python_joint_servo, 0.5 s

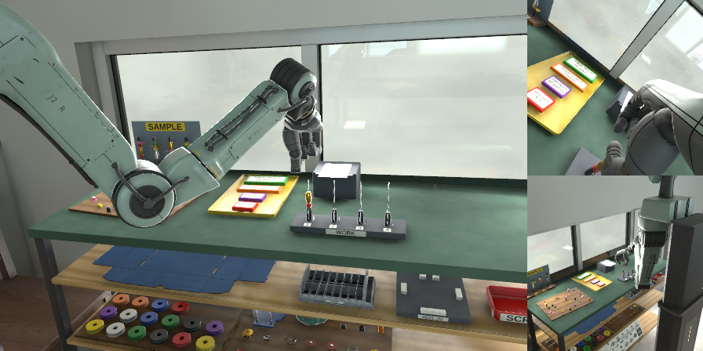R joints 44 23 101 31 -94 -40, 574 -310 143, 7 1 -100, 99 11 7, 6, tips 22 38 128, 24 74 131, 8 52 89, -14 48 80. Torso joints 672. Base. Camera -364 -591 466, 88 35 -32, 35 -94 -6
arm.servo_j([0.765, 0.393, 1.763, 0.533, -1.635, -0.697])
arm.gripper.move(0.006)
arm.move_thumb(0.022, 0.038, 0.128)
arm.move_index(0.024, 0.074, 0.131)
arm.move_middle(0.008, 0.052, 0.089)
arm.move_ring(-0.014, 0.048, 0.080)
torso.move(0.672)
base.move(0.000, 0.000, 0.000)

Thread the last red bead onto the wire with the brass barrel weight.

arm.servo_j([0.570, 0.327, 1.887, 0.539, -1.698, -0.668])
arm.move_index(0.023, 0.074, 0.131)
arm.move_middle(0.008, 0.052, 0.090)
